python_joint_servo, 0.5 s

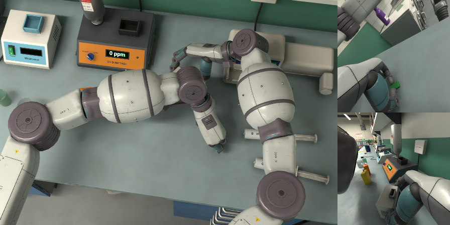R joints -47 137 78 61 147 -75 -32, 853 -227 56, -47 34 -81, 59 81 0, 70, tips 22 13 153, 30 103 155, 6 104 154. L joints 127 -2 -88 68 121 -70 -83, 690 -342 4, 18 -18 -97, 80 59 4, 4, tips 24 -39 133, 27 -74 135, 9 -54 89. Torso joints 280. Camera 267 -279 1312, 34 7 -94, 15 -99 -2
right.servo_j([-0.815, 2.399, 1.367, 1.072, 2.564, -1.316, -0.560])
right.gripper.move(0.070)
right.move_thumb(0.022, 0.013, 0.153)
right.move_index(0.030, 0.103, 0.155)
right.move_middle(0.006, 0.104, 0.154)
left.servo_j([2.215, -0.044, -1.541, 1.191, 2.114, -1.226, -1.451])
left.gripper.move(0.004)
left.move_thumb(0.024, -0.039, 0.133)
left.move_index(0.027, -0.074, 0.135)
left.move_middle(0.009, -0.054, 0.089)
torso.move(0.280)

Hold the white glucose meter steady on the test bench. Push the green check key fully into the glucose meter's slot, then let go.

right.servo_j([-0.814, 2.398, 1.366, 1.073, 2.563, -1.315, -0.560])
right.gripper.move(0.055)
right.move_thumb(0.022, 0.028, 0.152)
right.move_index(0.030, 0.093, 0.154)
right.move_middle(0.007, 0.099, 0.154)
left.servo_j([2.279, 0.041, -1.605, 1.375, 2.038, -1.013, -1.110])
left.gripper.move(0.000)
left.move_thumb(0.025, -0.042, 0.132)
left.move_index(0.028, -0.072, 0.134)
left.move_middle(0.009, -0.055, 0.084)
